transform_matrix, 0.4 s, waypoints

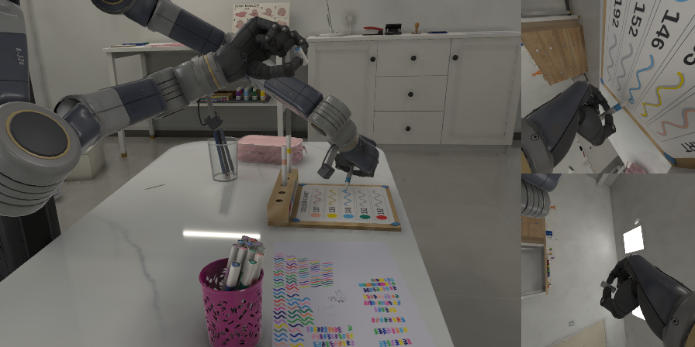R 508 -48 351, 95 -30 -3, 25 72 64, 1, tips 18 35 107, 19 56 108, 6 46 62, -10 43 56, -22 42 51. L 598 286 46, -25 77 -59, -95 -6 32, 1, tips 17 -34 106, 19 -55 108, 7 -45 63, -10 -43 56, -22 -42 50. Base. Camera 550 -766 404, -16 93 -33, 99 15 -3
right matrix: 0.169 0.254 0.952 0.508 0.619 0.725 -0.303 -0.048 -0.767 0.641 -0.035 0.351; gripper: 0.001; thumb: 0.018 0.035 0.107; index: 0.019 0.056 0.108; middle: 0.006 0.046 0.062; ring: -0.010 0.043 0.056; little: -0.022 0.042 0.051
left matrix: -0.211 -0.946 -0.247 0.598 -0.636 -0.059 0.769 0.286 -0.742 0.319 -0.589 0.046; gripper: 0.001; thumb: 0.017 -0.034 0.106; index: 0.019 -0.055 0.108; middle: 0.007 -0.045 0.063; ring: -0.010 -0.043 0.056; little: -0.022 -0.042 0.050
base: 0.000 0.000 0.000

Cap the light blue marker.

right matrix: 0.169 0.254 0.952 0.508 0.618 0.725 -0.303 -0.047 -0.768 0.640 -0.035 0.351; thumb: 0.018 0.040 0.105; index: 0.020 0.050 0.104; ring: -0.010 0.043 0.057; little: -0.021 0.042 0.051
left matrix: -0.211 -0.946 -0.247 0.600 -0.635 -0.059 0.770 0.297 -0.743 0.319 -0.588 0.047; gripper: 0.000; thumb: 0.018 -0.040 0.104; index: 0.020 -0.049 0.104
